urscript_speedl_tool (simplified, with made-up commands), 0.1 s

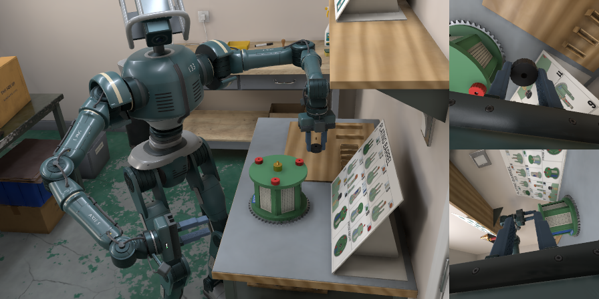R -113 719 859, 92 1 38, -1 100 0, 30. L 243 740 1252, 0 100 0, 100 0 7, 37. Base. Camera 905, -4 50 86, 100 8 0

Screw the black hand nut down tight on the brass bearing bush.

right: speedl(in_tool([0.000, 0.000, 0.000, 0.00, 0.00, 0.00]), a=5)
right: rq_move(186)
left: speedl(in_tool([-0.045, -0.103, -0.044, -0.01, 0.00, -0.75]), a=5)
left: rq_move(255)
set_base([0.000, 0.000, 0.00])
